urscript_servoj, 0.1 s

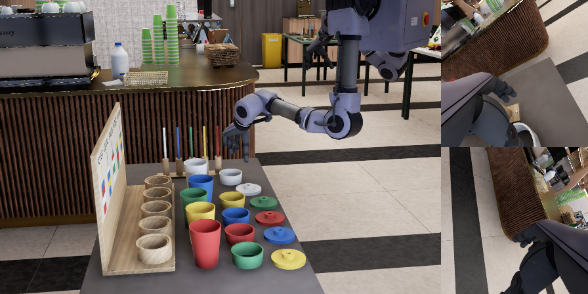R joints 15 32 132 -164 115 -171, 420 -300 335, -12 -29 -95, 99 -8 -10, 96, tips 15 -12 123, 26 105 124, 5 106 125, -16 106 122, -40 102 103. L joints -9 6 110 22 -67 -26, 416 253 92, 0 0 -100, -90 44 0, 93, tips 15 7 125, 25 -101 125, 5 -101 125, -11 -40 66, -27 -38 59. Torso joints 594. Base. Camera -672 1618 670, 62 -72 -30, -76 -65 -2
servoj([0.2666, 0.5553, 2.3035, -2.8616, 2.0131, -2.9782]) # right
rq_move(0) # right
set_thumb([0.015, -0.012, 0.123]) # right
set_index([0.026, 0.105, 0.124]) # right
set_middle([0.005, 0.106, 0.125]) # right
set_ring([-0.016, 0.106, 0.122]) # right
set_little([-0.040, 0.102, 0.103]) # right
servoj([-0.1625, 0.1133, 1.9268, 0.3842, -1.1718, -0.4465]) # left
rq_move(8) # left
set_thumb([0.015, 0.007, 0.125]) # left
set_index([0.025, -0.101, 0.125]) # left
set_middle([0.005, -0.101, 0.125]) # left
set_ring([-0.011, -0.040, 0.066]) # left
set_little([-0.027, -0.038, 0.059]) # left
set_torso([0.594])
set_base([0.000, 0.000, 0.0000])

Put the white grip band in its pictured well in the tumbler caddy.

servoj([-0.1664, 0.1142, 1.9257, 0.3448, -1.1504, -0.3773]) # left
set_index([0.026, -0.101, 0.125]) # left
set_base([0.000, 0.000, -0.0004])
